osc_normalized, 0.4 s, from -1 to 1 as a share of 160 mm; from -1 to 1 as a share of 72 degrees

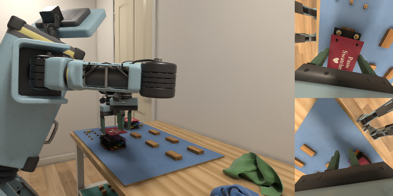R 340 -181 142, 0 0 -100, -86 51 0, 28. L 358 -15 92, 0 1 -100, 100 1 0, 87. Base. Camera -22 -947 358, 52 85 -11, 85 -53 1

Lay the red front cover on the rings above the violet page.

[0.000, 0.000, 0.000, 0.000, 0.000, 0.000, 0.49, -0.001, -0.003, -0.018, 0.000, 0.000, 0.000, -0.40, 0.000, 0.000, 0.000]
